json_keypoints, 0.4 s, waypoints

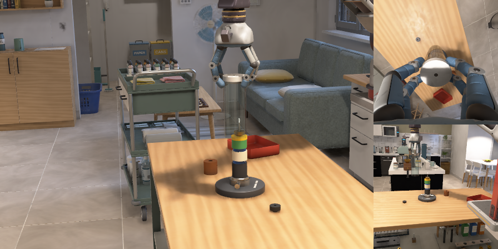R 821 397 324, 0 0 -100, 91 -42 1, 41, tips 19 -29 146, 18 28 147, -18 27 146, -18 -28 146. Camera 1114 1885 572, -11 -97 -23, -99 12 -3
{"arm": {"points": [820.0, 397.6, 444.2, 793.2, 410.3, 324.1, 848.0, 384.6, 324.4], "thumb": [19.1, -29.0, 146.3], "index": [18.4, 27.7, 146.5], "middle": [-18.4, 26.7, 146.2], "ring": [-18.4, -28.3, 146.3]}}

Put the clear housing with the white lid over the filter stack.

{"arm": {"points": [798.2, 332.0, 500.4, 777.5, 341.0, 380.4, 819.0, 321.9, 380.5], "thumb": [18.7, -12.3, 141.7], "index": [18.4, 2.5, 137.9], "middle": [-18.4, 2.6, 137.7], "ring": [-18.4, -2.5, 137.6]}}
